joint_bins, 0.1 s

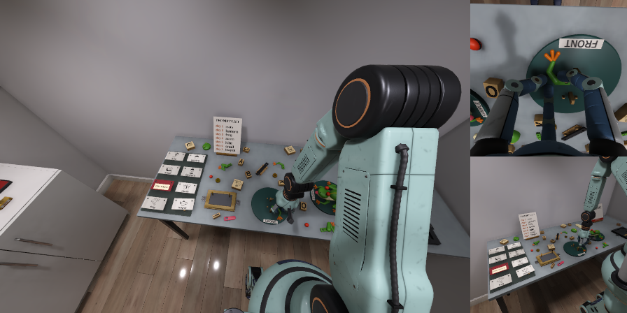R joints -6 37 136 -10 4 -45, 321 31 35, -1 0 -100, 49 87 -1, 16, tips 0 -12 147, 22 12 147, -10 6 147. Torso joints 322. Base. Camera 42 218 766, 61 7 -79, 11 -99 0

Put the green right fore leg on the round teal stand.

128 122 129 133 133 123 84 128 127 128 127 127 128 128 128 128 128 128 128 128
